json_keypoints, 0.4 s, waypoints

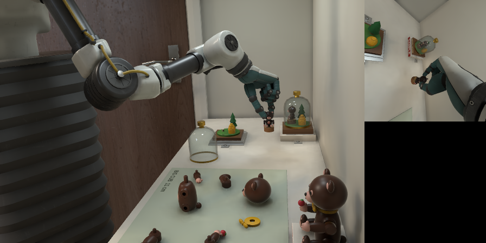R 470 -452 120, 0 -34 -94, 100 -5 1, 8, tips 15 31 124, 16 64 125, 6 45 63, -10 42 56, -22 41 51. Base. Camera -344 -1029 371, 64 73 -25, 73 -67 -9
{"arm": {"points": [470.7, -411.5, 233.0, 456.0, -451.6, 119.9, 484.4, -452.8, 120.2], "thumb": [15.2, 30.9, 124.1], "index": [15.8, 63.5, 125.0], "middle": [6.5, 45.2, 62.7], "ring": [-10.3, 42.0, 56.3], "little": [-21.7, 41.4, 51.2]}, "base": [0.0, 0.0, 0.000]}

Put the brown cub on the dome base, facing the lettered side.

{"arm": {"points": [502.1, -356.4, 243.7, 473.1, -387.6, 131.1, 490.3, -397.9, 131.3], "thumb": [16.3, 45.4, 119.1], "index": [17.9, 49.0, 120.1], "middle": [6.5, 45.2, 62.6], "ring": [-10.5, 42.2, 56.0], "little": [-21.3, 41.3, 51.2]}}
